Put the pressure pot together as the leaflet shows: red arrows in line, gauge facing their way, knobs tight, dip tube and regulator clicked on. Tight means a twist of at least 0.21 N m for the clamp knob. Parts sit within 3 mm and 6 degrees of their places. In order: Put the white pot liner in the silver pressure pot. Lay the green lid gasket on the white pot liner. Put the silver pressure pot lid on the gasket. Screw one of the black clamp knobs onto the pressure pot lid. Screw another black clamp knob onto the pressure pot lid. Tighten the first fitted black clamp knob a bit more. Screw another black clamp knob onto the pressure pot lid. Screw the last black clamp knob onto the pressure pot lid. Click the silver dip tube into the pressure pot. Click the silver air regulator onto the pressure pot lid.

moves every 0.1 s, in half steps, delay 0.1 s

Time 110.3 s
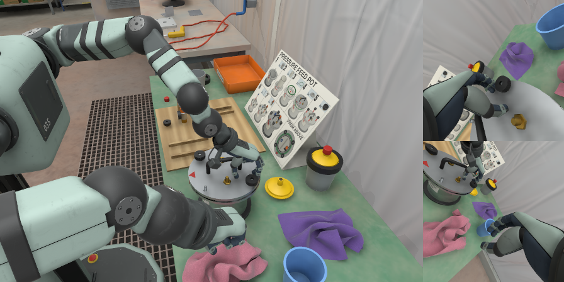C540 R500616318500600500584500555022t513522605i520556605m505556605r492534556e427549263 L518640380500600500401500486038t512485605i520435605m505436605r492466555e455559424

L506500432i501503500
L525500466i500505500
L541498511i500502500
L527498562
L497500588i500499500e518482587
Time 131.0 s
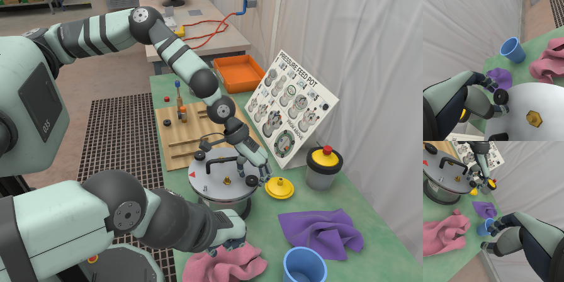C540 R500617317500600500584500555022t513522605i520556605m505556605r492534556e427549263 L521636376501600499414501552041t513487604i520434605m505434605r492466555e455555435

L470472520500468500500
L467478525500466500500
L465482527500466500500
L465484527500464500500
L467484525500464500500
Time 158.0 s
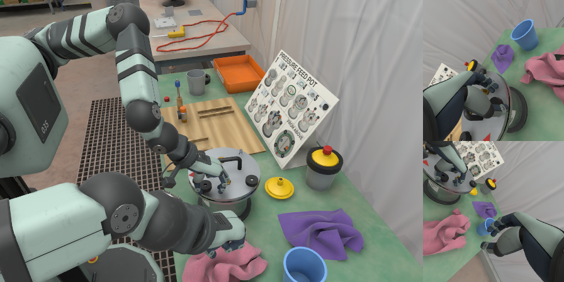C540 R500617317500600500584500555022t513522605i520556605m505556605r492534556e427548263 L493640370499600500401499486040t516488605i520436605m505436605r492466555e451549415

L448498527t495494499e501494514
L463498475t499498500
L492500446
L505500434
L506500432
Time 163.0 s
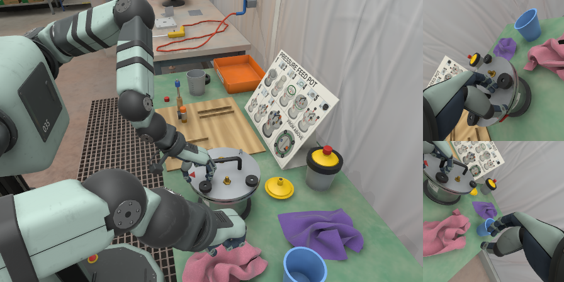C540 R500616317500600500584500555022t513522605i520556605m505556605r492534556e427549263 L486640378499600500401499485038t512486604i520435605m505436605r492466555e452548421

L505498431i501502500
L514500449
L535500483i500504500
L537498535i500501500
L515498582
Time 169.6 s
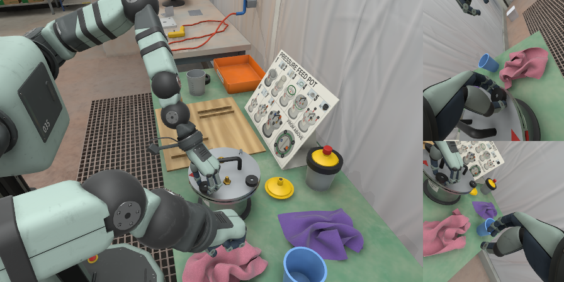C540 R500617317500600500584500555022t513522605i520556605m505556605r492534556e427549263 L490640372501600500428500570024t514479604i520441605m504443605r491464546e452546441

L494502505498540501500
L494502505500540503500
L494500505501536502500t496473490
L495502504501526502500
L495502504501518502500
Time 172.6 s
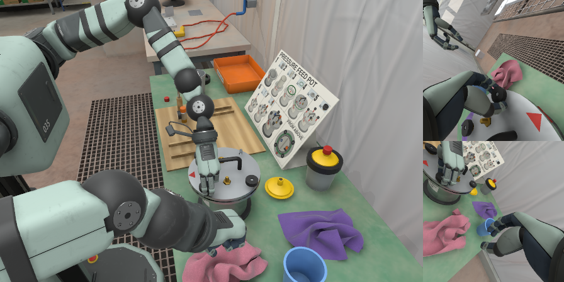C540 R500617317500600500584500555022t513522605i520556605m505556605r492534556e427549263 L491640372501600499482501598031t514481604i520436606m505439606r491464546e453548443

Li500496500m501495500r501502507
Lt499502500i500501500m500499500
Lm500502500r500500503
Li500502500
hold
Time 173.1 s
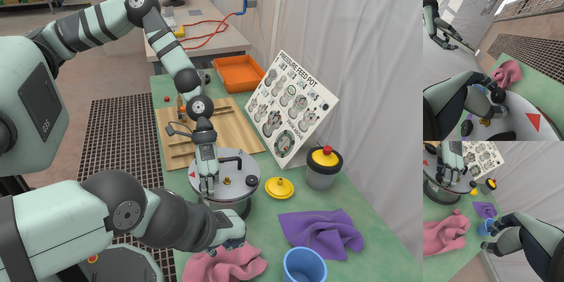C540 R500617317500600500584500555022t513522605i520556605m505556605r492534556e427549263 L491640372501600500482501598045t513489604i520431605m505432605r492466554e453549443

L497484502r500500501
L498456504
L498434517499498498500
L493422540499494498500
L489438568500484500500
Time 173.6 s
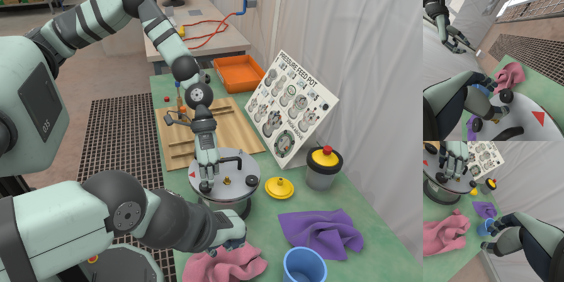C540 R500617317500600500584500555022t513522605i520556605m505556605r492534556e427549263 L491630374502600499481501598045t513489604i520432605m505432605r492466555e451543445

L487474592501474502500
L487506605500470503500
L487518608498468501500e468506580
L486522606500466500500e464510578
L486524606500466500500
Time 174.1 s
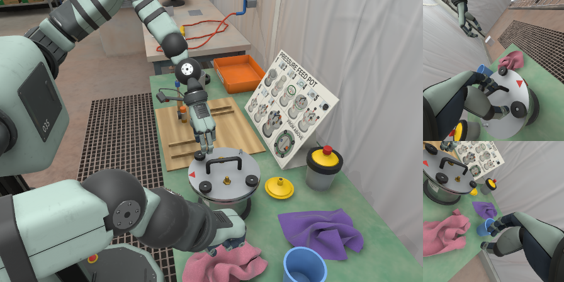C540 R500616317500600500584500555022t513522605i520556605m505556605r492534556e427549263 L488627400501600499457501590045t513489604i520432605m505432605r492466555e441536463

L484524605500468500500
L484524608500466500500
L484522608501466502500
L483524606501468502500
L481524605500468500500
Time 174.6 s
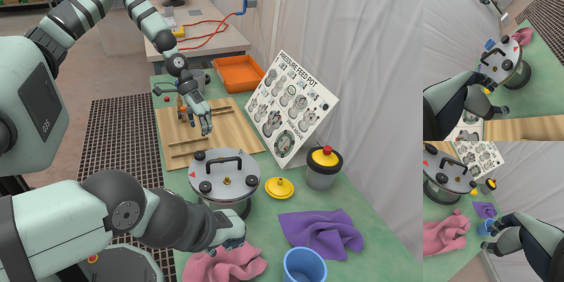C540 R500616317500600500584500555022t513522605i520556605m505556605r492534556e427549263 L485633429501600500431501572045t513489604i520432605m505432605r492466555e429539482

L480526606500466500500e444526555
L476526604501466502500e445528550
L473526603501466502500
L473526603500466500500
L472528602500466500500
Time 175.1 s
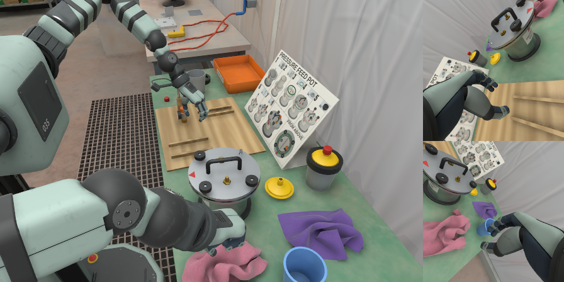C540 R500616317500600500584500555022t513522605i520556605m505556605r492534556e427549263 L480640457500600500412500547045t513489604i520432605m505432605r492466555e414545496

L471528600503466500500
L467530598503468500500
L464530598500468500500e438536524
L462530599500466500500e440540520
L463530596501466502500e442540516
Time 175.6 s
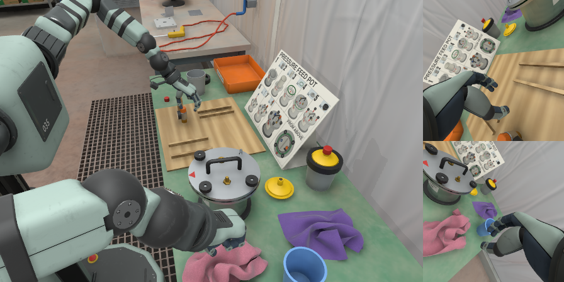C540 R500617317500600500584500555022t513522605i520556605m505556605r492534556e427549263 L472648484500600500402500518045t513489604i520432605m505432605r492466555e397554504

L461530595501466502500e448538512
L463534591500468500500
L466540584500472500500
L473546563501478502500
L484548535
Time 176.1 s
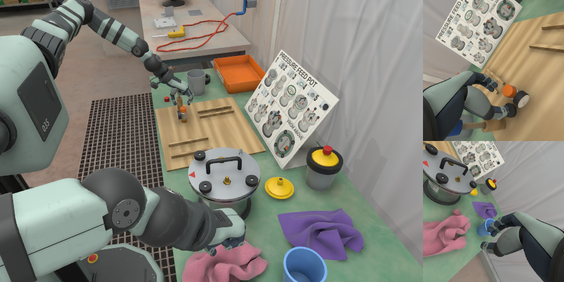C540 R500616318500600500584500555022t513522605i520556605m505556605r492534556e427549263 L464657507500600500400500491045t513489604i520432605m505432605r492466555e385564507

L491538512
L497518500502500499500
hold
hold
hold
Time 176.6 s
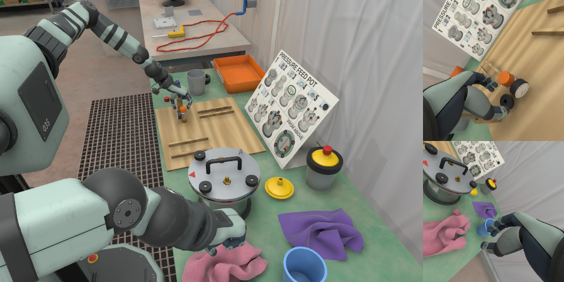C540 R500616318500600500584500555022t513522605i520556605m505556605r492534556e427549263 L463665512500600500401500487045t513489604i520432605m505432605r492466555e387567507

hold
L497498500
L497508502
L493524508t500495500i500502500m500502500r500500499
L493534508500498500500t500498500m500501500r499500500
L495536504t500498500i500501500r499500500
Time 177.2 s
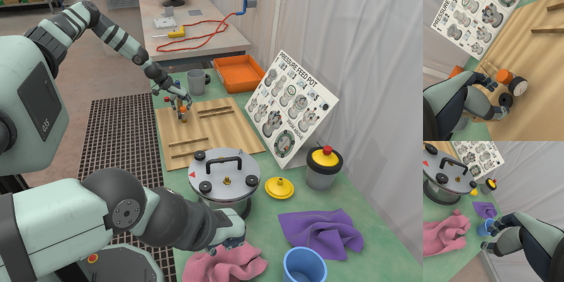C540 R500616318500600500584500555022t513522605i520556605m505556605r492534556e427549263 L462667512500600500401500487044t513489604i520432605m505433605r492466555e389568507

L498528501t500494500i500503500m500503500r500500499
L497512500t500499500i500501500m500501500r501500500
Lt500495500i500503500m500502500
Lt500503500i500500501m500500501r500500501
Li500500501
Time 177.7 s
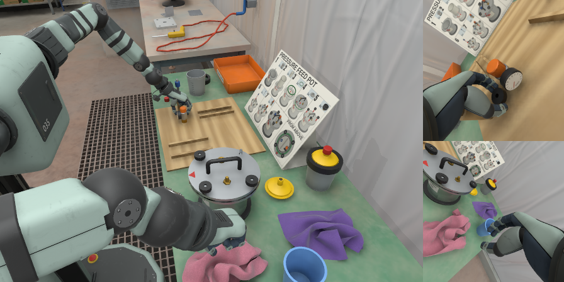C540 R500616318500600500584500555022t513522605i520556605m505556605r492534556e427549263 L462673513500600500401500486036t513484604i520435605m505435605r492466555e395569506

Li500499500
Lm500500499
L500498497m500500499
hold
hold
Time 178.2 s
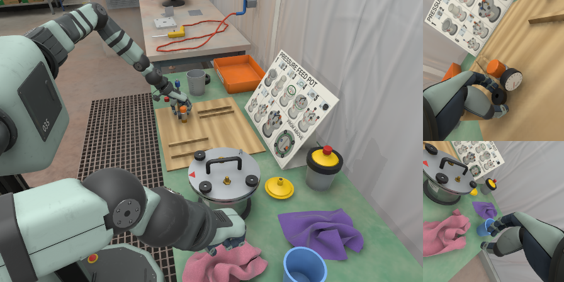C540 R500616318500600500584500555022t513522605i520556605m505556605r492534556e427549263 L462673512500600500401500486039t513487604i520435605m505435605r491466556e395569506

hold
Lt500497500i500504500m500503500
Lt500495500i500505500m500505500
Li500505500
Lt500496500i500505500m500504500
Lt500497500i500505500m500504500
Lt500501500i500505500m500505500
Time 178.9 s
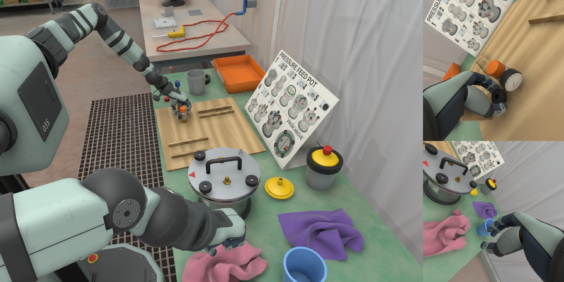C540 R500616318500600500584500555022t513522605i520556605m505556605r492534556e427549263 L462673512500600500401500486030t513482604i520440605m505440605r491466556e395569506

Lt500498500i500501500m500501500
Lt500492499i500502499m500501499r500500498
Lt501487498i499503499m500502499
Li499504499m500504499r500500497
Lt501488497i499507498m500507498
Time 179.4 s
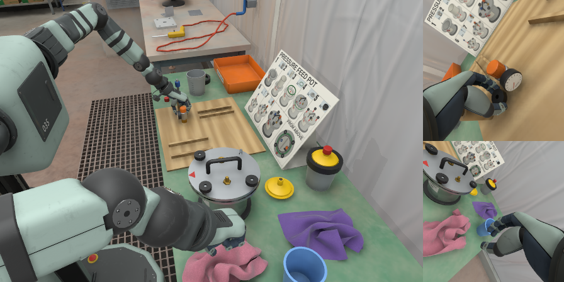C540 R500616318500600500584500555022t513522605i520556605m505556605r492534556e427549263 L462673512500600500401500486027t513481604i520442605m505441605r491466554e395569506

Lr500500498
Lr500500498
Lr500500498
hold
L499484498i499506499r500500498
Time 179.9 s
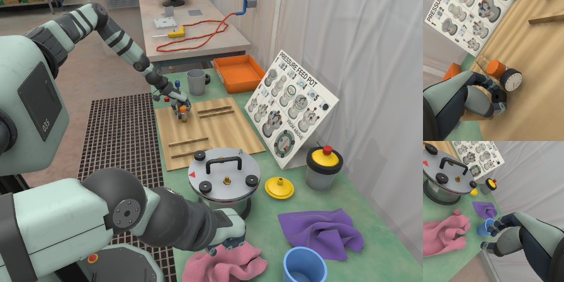C540 R500616318500600500584500555022t513522605i520556605m505556605r492534556e427549263 L462673512500600500401500486026t513481604i520443605m506442605r491466551e395569506

L499456498
L499434496e427506503
L501426492r500499498e401548502
L503424488498502501500e410580493
L511426472
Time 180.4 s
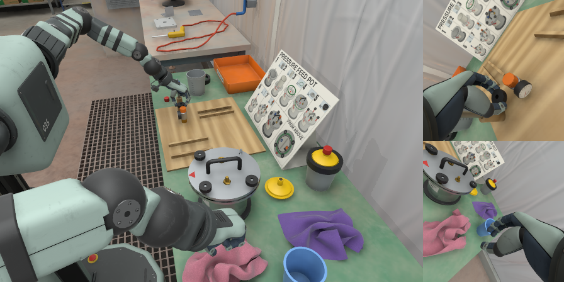C540 R500616318500600500584500555022t513522605i520556605m505556605r492534556e427549263 L463660512500600500401500485026t513481604i520442605m506442605r491466548e380573507

L524432446500502500500
L542444426r500499499
L547460414
L549470405501498502500
L549476402
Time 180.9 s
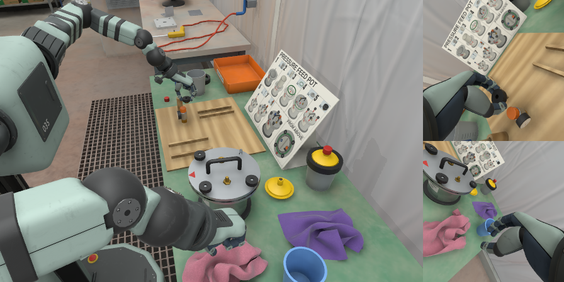C540 R500616318500600500584500555022t513522605i520556605m505556605r492534556e427549263 L472646495500600500401500486026t513481604i520442605m506442605r491464547e384567507

L549476402
L549476405e598454463
L550474404e596460455
L550476404500500497500
L552476403
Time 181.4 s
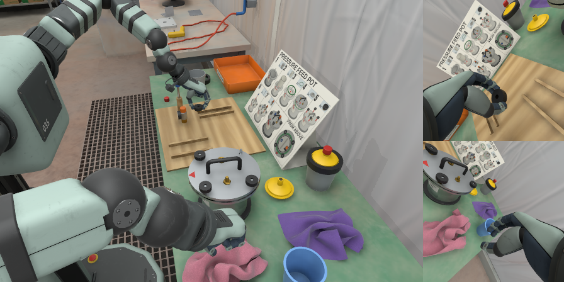C540 R500616318500600500584500555022t513522605i520556605m505556605r492534556e427549263 L485640468499600500401499486026t513481604i520442605m506442605r491464547e411550498

L551476406
L551476406
L549476405
L550476407e565490420
L550476407e558496418
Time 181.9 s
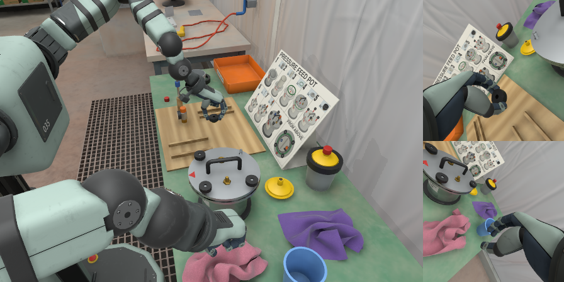C540 R500617317500600500584500555022t513522605i520556605m505556605r492534556e427549263 L498635444500600500401500486026t513481604i520442605m506442605r491464547e434542478

L550476407e553498414
L550476407e546500412
L550478407e541504409
L548480408e535512411
L537498429
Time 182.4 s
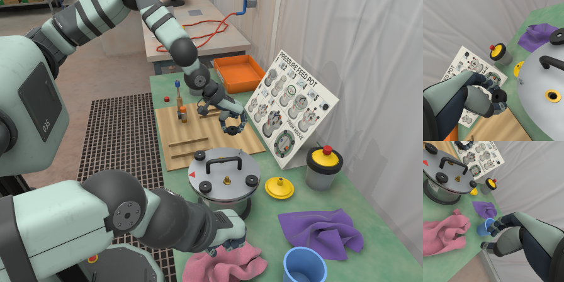C540 R500617317500600500584500555022t513522605i520556605m505556605r492534556e427549263 L513629416499600500401499486026t513481604i520442605m506442605r491464547e447541455

L520524460
L508528487
L500514500
hold
hold
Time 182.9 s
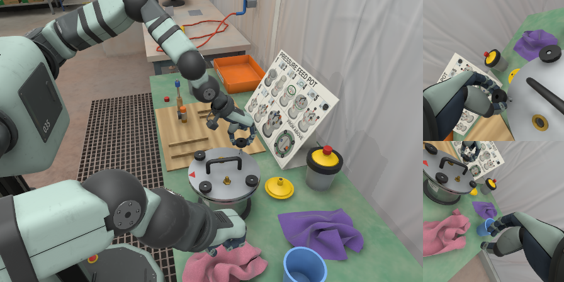C540 R500616317500600500584500555022t513522605i520556605m505556605r492534556e427549263 L517633408499600500401499486026t513481604i520442605m506442605r491464547e451545445

hold
hold
hold
hold
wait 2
L495498504
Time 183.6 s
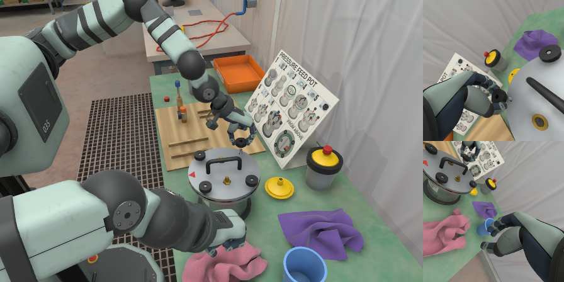C540 R500617317500600500584500555022t513522605i520556605m505556605r492534556e427549263 L517633408500600500401500487026t513481604i520442605m506442605r491464547e451545445

L496498505
hold
hold
Lt502488498m499506498
L497498500
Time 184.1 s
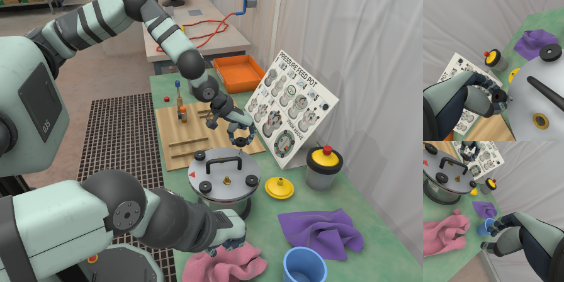C540 R500617317500600500584500555022t513522605i520556605m505556605r492534556e427549263 L517633408500600500401500487026t513481604i520442605m506442605r491464547e451545445

L498498494
L498498491
L498502494
L498508497
L498510501
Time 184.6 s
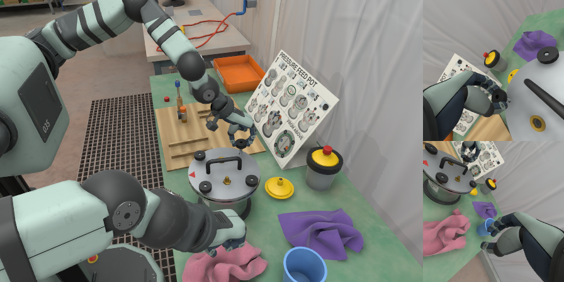C540 R500617317500600500584500555022t513522605i520556605m505556605r492534556e427549263 L517633406500600500401500487026t514481605i520442605m505442605r491464547e452546444

L497510502
L497508502
L497510502
L497510502
L498510501t500488497
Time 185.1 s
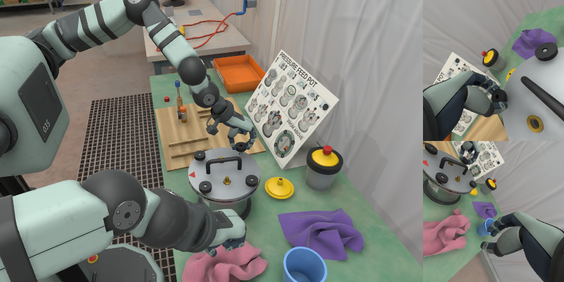C540 R500617317500600500584500555022t513522605i520556605m505556605r492534556e427549263 L517636406500600500401500487026t514481605i520442605m505442605r491464547e452547444

L498510501
L497506502
hold
L497500502
hold
Lt499490498i500506499m500505499
Lt500495499i500503499m500502499
L496500505t500501500i499500500m500500499
L495502516i499499500m500499500
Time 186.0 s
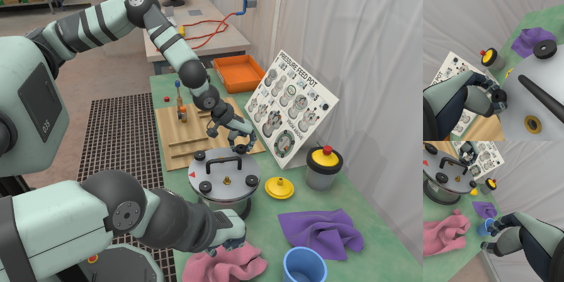C540 R500616317500600500584500555022t513522605i520556605m505556605r492534556e427549263 L517638406500600500401500486027t513481604i520442606m505441605r491464547e453549443

L491500532502500499500t500501500i500499500
L481500537m500499500
L468498527t500502500i500499500m500498500
L475498497t500504500i500496500m500496500
L494498462m500496500
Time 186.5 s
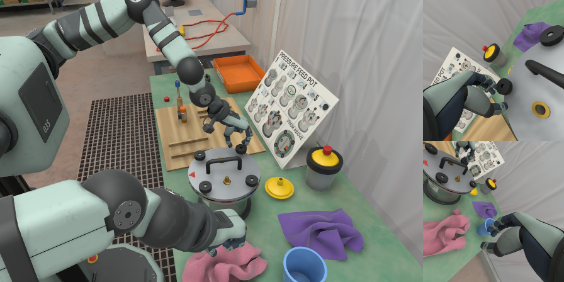C540 R500617317500600500584500555022t513522605i520556605m505556605r492534556e427549263 L515638412500600501401500486030t514482604i520440606m505440605r491464547e451547449

L507498437i500496500r500501502
L508498421
L520500447
L539500488i501503499m501506499
L534498545i500501500r500500502
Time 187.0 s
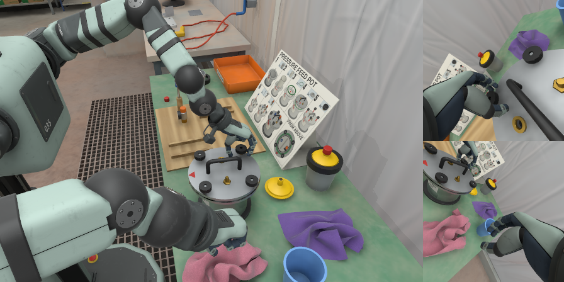C540 R501617317500600500584500555022t513522605i520556605m505556605r492534556e427549263 L516639400500600501401500486040t514486604i520434606m505434605r491465549e453549438

L505500586t499500500r500501504e493502563
L472498579m500500501r500501505
L447498546t492494500
L455500487t497497500r500500502
L485498451t499499500r500500502
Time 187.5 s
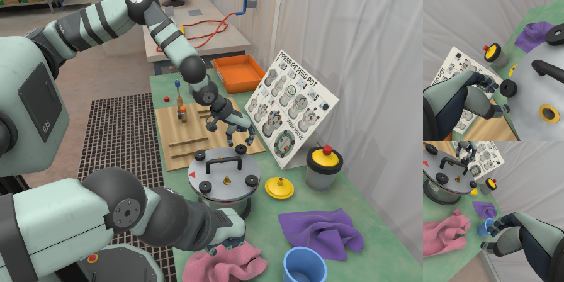C540 R500616318500600500584500555022t513522605i520556605m505556605r492534556e427549263 L515638414500600500401500486039t513487604i520435606m505436605r491466553e451548449

L504498432
L506500425t501500500
L518500451i501507499m501502499
L540500493m501506498
L535498546i500501500m501502499
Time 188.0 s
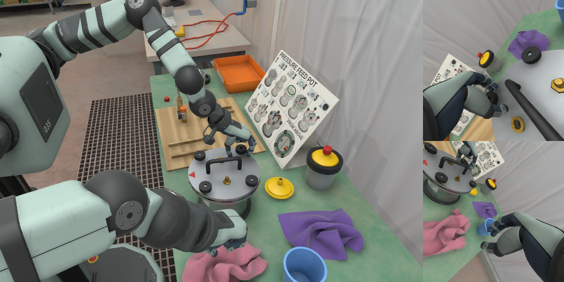C540 R501617317500600500584500555022t513522605i520556605m505556605r492534556e427549263 L516639400500600501401500486039t513486605i520435606m505434606r491466555e454549438

L505500586
L472498579
L447498546t493494500e488488550
L456500488e498496507
L484498452t499499500
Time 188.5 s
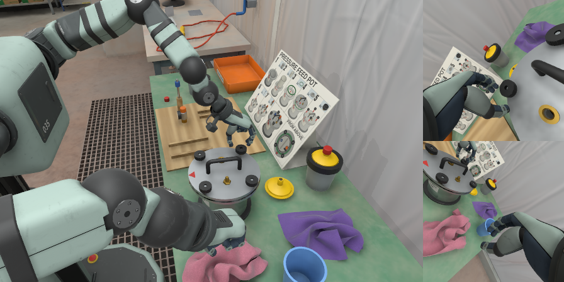C540 R500616317500600500584500555022t513522605i520556605m505556605r492534556e427549263 L517638413500600500401500486040t514488605i520436606m506436605r491466555e451548449

L503498435
L506500425
L518500451i501507499m500502500
L540498493m500506500
L535498546i501500500m500502500
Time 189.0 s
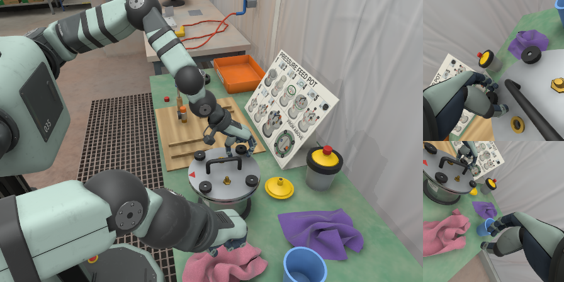C540 R501617317500600500584500555022t513522605i520556605m505556605r492534556e427549263 L516639400500600501401500486039t512486605i520435605m506434605r491466555e454549438

L505500586i500499500
L471500577
L447498546t493494499
L454498490t498496499
L484498452t500499500e508508471
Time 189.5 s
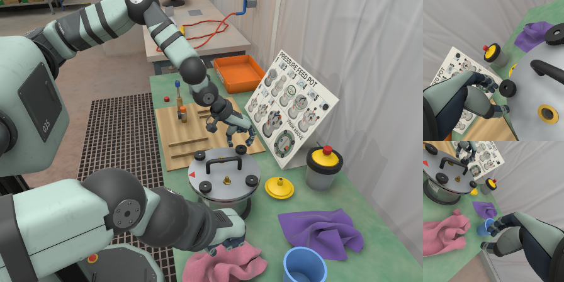C540 R500616318500600500584500555022t513522605i520556605m505556605r492534556e427549263 L515639414500600500401500486039t513487605i520435605m506436605r491466555e451547449

L505498434
L507500424
L518500451i501507500
L538500491i501503500
L535498546i500501500
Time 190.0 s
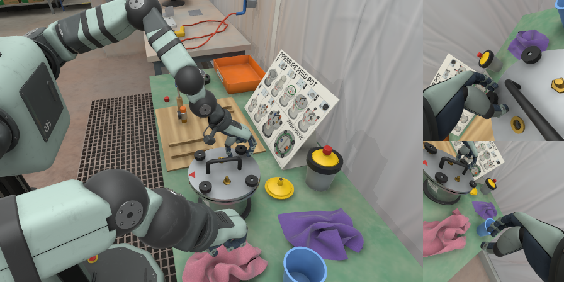C540 R501617317500600500584500555022t513522605i520556605m505556605r492534556e427549263 L516639400500600501401500486039t512486605i520435605m505434605r491466555e454550438

L507500585
L471500577
L447498546t493493499
L454498490
L484498452t499499500
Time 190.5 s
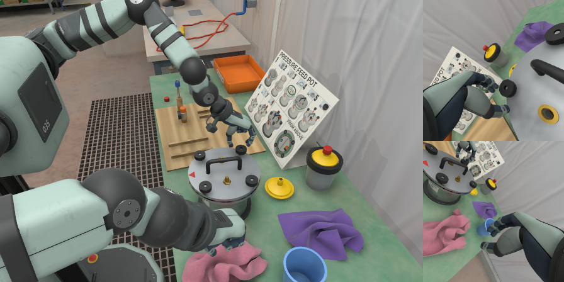C540 R500616318500600500584500555022t513522605i520556605m505556605r492534556e427549263 L515639414500600500401500486039t513487605i520436605m506435605r491466555e451548449

L505498434
L507500424e514520446
L518500451t501500500
L540500493i501502500
L535498546
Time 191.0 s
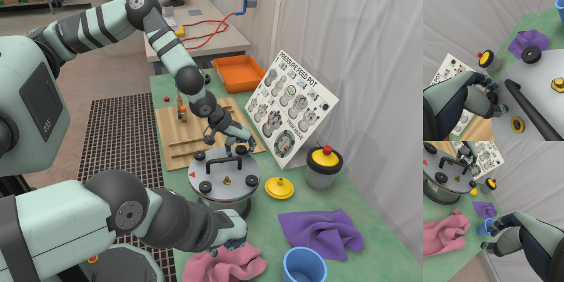C540 R501617317500600500584500555022t513522605i520556605m505556605r492534556e427549263 L516639400500600501401500486039t512486604i520435605m505434605r491466555e454550438

L504500585
L471500577
L448498547t492494500
L454500490
L484498452t499499500
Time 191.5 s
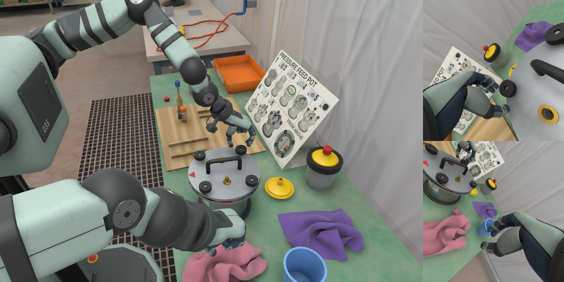C540 R500616318500600500584500555022t513522605i520556605m505556605r492534556e427548263 L515639414500600500401500486039t513487605i520436605m506435605r491466555e451548449

L503498435
L507498424
L518500451i500507500
L540500493
L535498546i499500500e503518523
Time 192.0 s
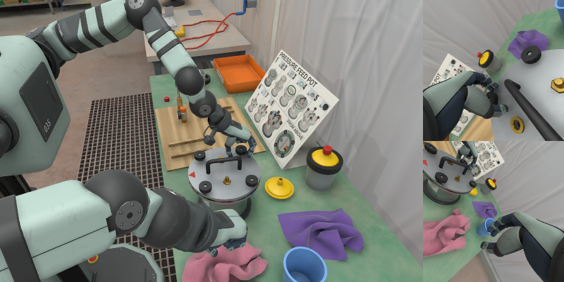C540 R501617317500600500584500555022t513522605i520556605m505556605r492534556e427549263 L516639400500600501401500486039t512486605i520435605m505434605r491466555e454549438

L505500586i500499500
L471500577
L447500546
L454500490
L484496452
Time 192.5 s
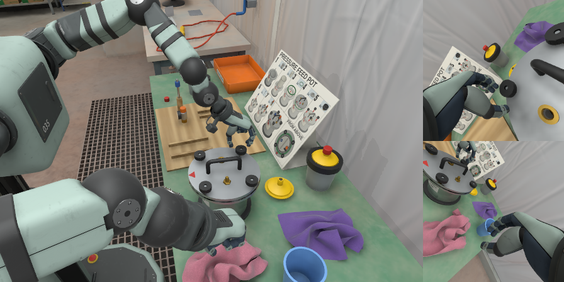C540 R500616318500600500584500555022t513522605i520556605m505556605r492534556e427549263 L515639414500600500401500486039t513487605i520435605m506435605r491466555e452548449

L504498432
L506500425i501503500
L518500451i501507500
L541498494m500506499
L535498546i500501500
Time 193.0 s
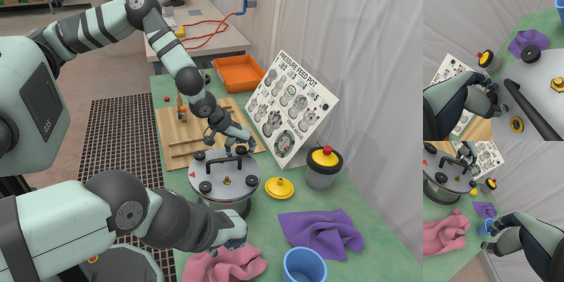C540 R501617317500600500584500555022t513522605i520556605m505556605r492534556e427549263 L516639400500600501401500486039t512486605i520435606m505434606r491466555e454549438

L505500586i500499500
L471500577i500499500e486488568
L448498547
L450498508
hold
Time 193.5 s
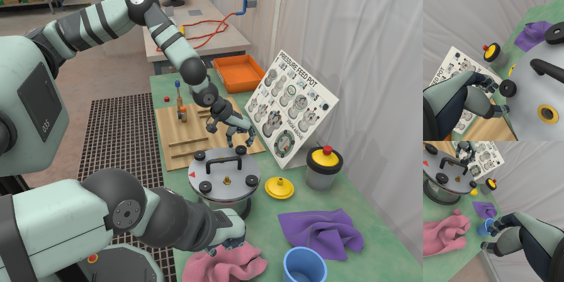C540 R500616318500600500584500555022t513522605i520556605m505556605r492534556e427548263 L515639414500600500401500486039t513487605i520435606m505436605r491466555e452548449

hold
hold
hold
hold
L495500504
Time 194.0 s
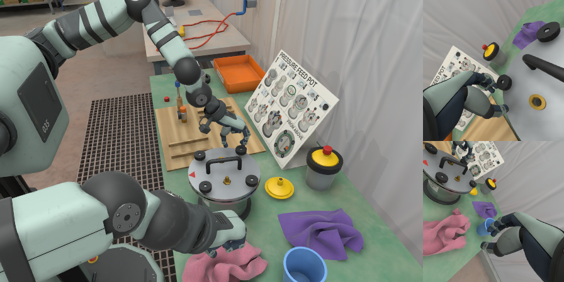C540 R500617317500600500584500555022t513522605i520556605m505556605r492534556e427549263 L513639413500600501401500487038t512486605i520435606m505436605r491466555e451547450

L497500502
hold
hold
hold
hold
